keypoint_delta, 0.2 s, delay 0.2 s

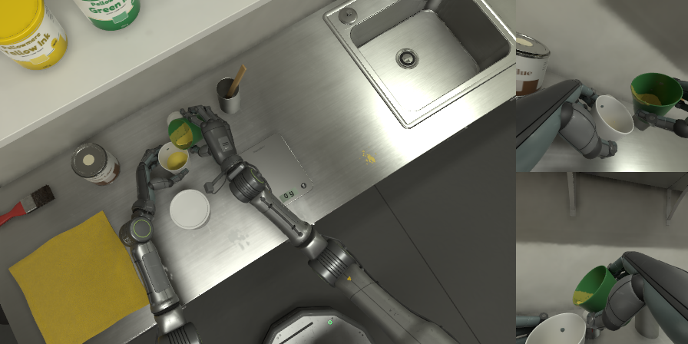R -199 1103 382, -71 58 39, -3 -59 81, 78, tips 18 10 148, 25 111 152, 4 102 149, -15 106 145, -33 107 130. L -256 1189 315, 68 42 60, 67 0 -75, 76, tips 18 -9 148, 25 -103 149, 5 -103 149, -16 -97 145, -33 -100 130. Camera 1267, 0 97 23, 100 0 0

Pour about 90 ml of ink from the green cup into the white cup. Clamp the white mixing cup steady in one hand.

R533513534458447469479503466t500520499i500498500m500494499r500500500l500501500 L500499500490501511510501488t501481498i500511500m500507499r500502500l500500500
